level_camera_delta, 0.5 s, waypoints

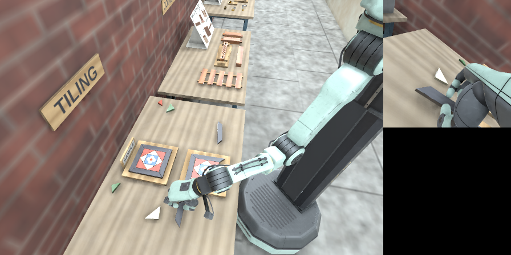R -41 845 353, -1 100 0, -98 -1 22, 8, tips 22 36 129, 24 73 131, 8 53 76, -13 50 68. Base. Camera 894, 0 74 68, 100 0 0

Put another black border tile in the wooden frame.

R599493590500502499492t501511495i502488494m500500500r500500500 B500500500
